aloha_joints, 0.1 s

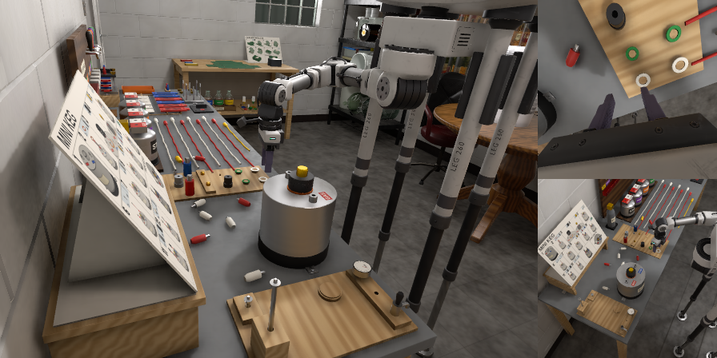R joints 113 88 -98 133 83 -85 46, 481 -253 85, 1 1 -100, -44 -90 -1, 46. Torso joints 659. Base. Camera 1103 533 518, -57 -70 -43, -80 60 7
[1.979, 1.533, -1.713, 2.319, 1.452, -1.480, 0.803, 0.42, 0.659, 0.000, 0.000, 0.000]

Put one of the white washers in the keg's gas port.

[2.021, 1.525, -1.789, 2.271, 1.393, -1.423, 0.619, 0.42, 0.657, 0.000, 0.000, 0.000]
